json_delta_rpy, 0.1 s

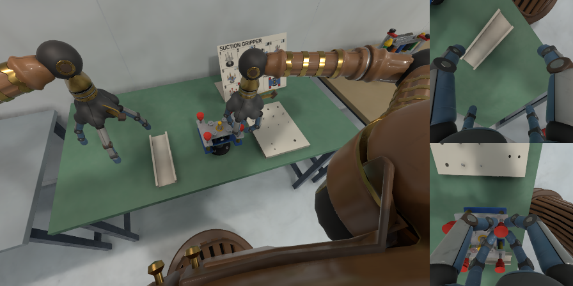R 500 -289 188, 0 0 -100, -69 73 0, 27, tips 0 -23 177, 22 -1 177, 0 24 177, -25 0 178. L 593 167 245, 0 0 -100, -100 6 0, 195, tips 0 110 179, 110 0 179, 0 -110 179, -109 0 179. Camera 102 -26 770, 52 -20 -83, -35 -94 0

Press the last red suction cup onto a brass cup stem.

{"right": {"position": {"x": -0.6, "y": -0.2, "z": 1.6}, "grip": 0.16, "index": {"index_x": 1.2, "index_y": 0.0, "index_z": -0.9}, "middle": {"middle_x": 0.0, "middle_y": 1.3, "middle_z": -0.9}, "ring": {"ring_x": -1.6, "ring_y": 0.0, "ring_z": -1.0}}}
